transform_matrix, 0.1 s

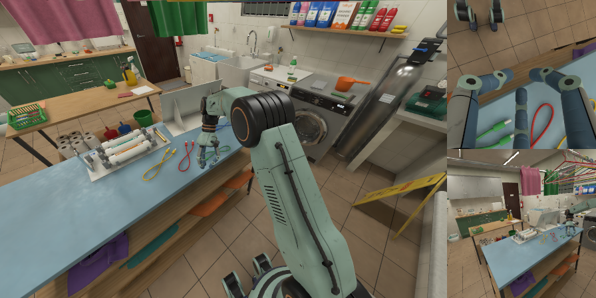R 471 57 98, -42 32 -85, 53 85 6, 26, tips 0 -21 146, 18 10 147, -18 10 147. Base. Head -26 44. Camera 49 174 612, 65 -31 -69, -44 -90 0
matrix: -0.740 0.526 -0.419 0.471 0.424 0.848 0.317 0.057 0.522 0.057 -0.851 0.098; gripper: 0.026; thumb: 0.000 -0.021 0.146; index: 0.018 0.010 0.147; middle: -0.018 0.010 0.147
base: 0.000 0.000 0.000
head: -0.450 0.768

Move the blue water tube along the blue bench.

matrix: -0.676 0.656 -0.335 0.500 0.522 0.748 0.410 0.036 0.520 0.102 -0.848 0.095; thumb: 0.000 -0.021 0.147; index: 0.019 0.010 0.147; middle: -0.019 0.010 0.147
head: -0.453 0.768
